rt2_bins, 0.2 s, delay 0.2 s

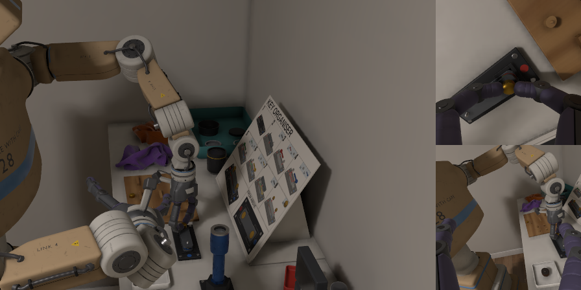R 384 -162 1131, -29 95 -7, 91 26 -33, 126, tips 0 -74 146, 0 74 147. L 450 152 844, 0 1 -100, 37 93 1, 11, tips 0 14 129, 0 -13 130. Base. Camera 587 -1134 1716, -4 90 -44, 100 6 3

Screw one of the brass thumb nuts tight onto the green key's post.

0 128 128 128 128 128 128 0 128 128 128 128 128 128 128 128 128 128 128 39 255 128 128 128 128 128 128 128 128 128
